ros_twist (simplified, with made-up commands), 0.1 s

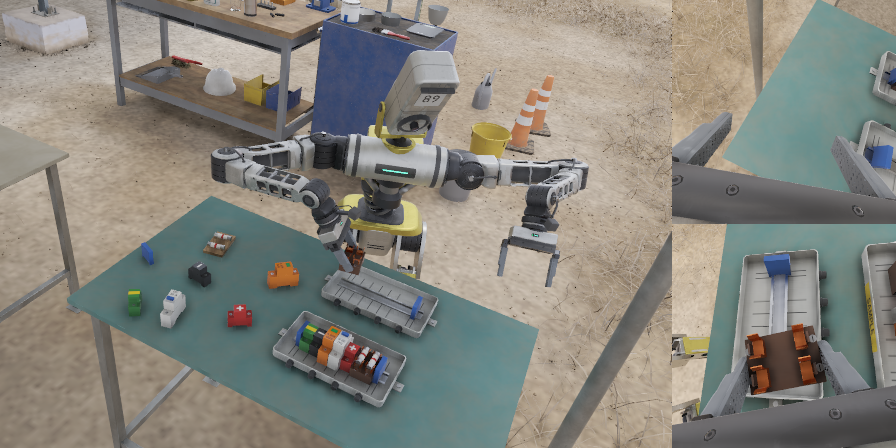R 378 -98 128, 10 56 -82, 98 -18 0, 71. L 431 337 187, 64 -9 -77, -14 -99 0, 110. Base. Camera 1565 -172 1067, -82 1 -58, -7 99 12

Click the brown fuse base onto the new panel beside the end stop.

right_twist: {linear: {x: 0.035, y: 0.216, z: -0.004}, angular: {x: 0.00, y: 0.00, z: -0.20}}
right_gripper: {position: 0.061}
left_twist: {linear: {x: 0.000, y: 0.000, z: 0.000}, angular: {x: 0.00, y: 0.00, z: 0.00}}
left_gripper: {position: 0.110}
cmd_vel: {linear: {x: 0.000, y: 0.000}, angular: {z: 0.00}}
